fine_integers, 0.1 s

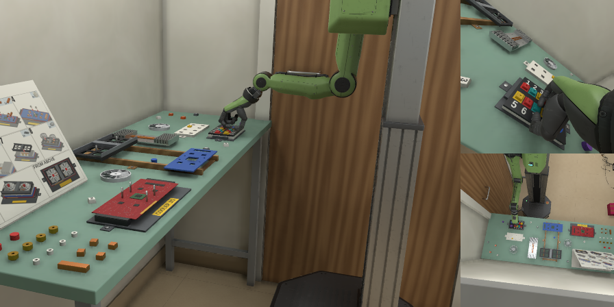R 472 -162 21, 2 -1 -100, 100 0 2, 4, tips 18 32 107, 19 60 104, 7 43 73, -10 40 66. Base. Camera -5 1564 454, 26 -92 -28, -96 -28 3
47227,-16151,2076,22072,22046,84,410,1774,3238,10693,1866,6001,10375,662,4295,7348,-1037,4020,6561,0,0,0

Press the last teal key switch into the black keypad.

46731,-16184,975,22154,22136,-162,583,1768,3219,10612,1766,6301,10975,660,4290,7282,-1036,4020,6573,-4,0,-1
